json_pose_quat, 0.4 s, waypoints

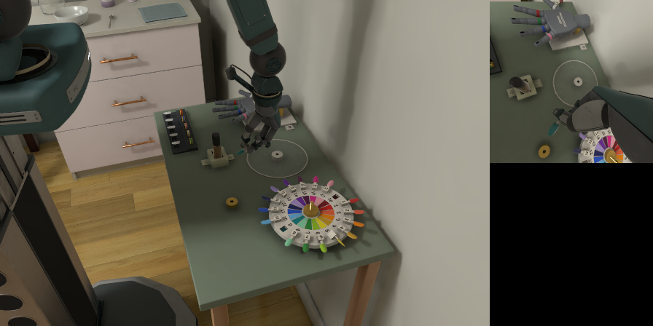R 479 74 905, -50 -34 -80, 66 45 -60, 0, tips 46 49 118, 20 48 121, 5 33 82. Base. Camera 374 -697 1517, 9 76 -64, 99 -13 -2
{"arm": {"position": [0.479, 0.074, 0.905], "rotation": [0.148, -0.441, -0.839, 0.282], "gripper": 0.000, "thumb": [0.046, 0.049, 0.118], "index": [0.020, 0.048, 0.121], "middle": [0.005, 0.033, 0.082]}, "base": [0.000, 0.000, 0.000]}

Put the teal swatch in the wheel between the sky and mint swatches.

{"arm": {"position": [0.509, -0.050, 0.899], "rotation": [0.165, -0.486, -0.814, 0.274], "thumb": [0.045, 0.050, 0.117], "index": [0.020, 0.047, 0.121], "middle": [0.005, 0.034, 0.082]}}
